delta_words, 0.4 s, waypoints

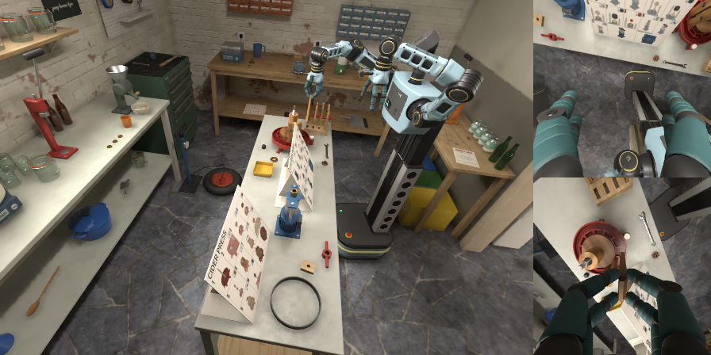R 297 643 1463, 1 100 0, 81 -1 -59, 6, tips 19 -10 131, 19 12 131, -19 11 131, -19 -12 131. L 480 488 1090, 0 100 0, -2 0 100, 112, tips 19 66 131, 19 -66 131, -19 -66 131, -19 66 131. Base. Camera 1022, 4 66 75, 100 -6 0

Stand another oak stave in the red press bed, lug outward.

R left 13 down 115 away 1 tipaway 0 close 6t499507497i500487495m500486494r500512495 L right 0 tipaway 0r500500500 B500500500
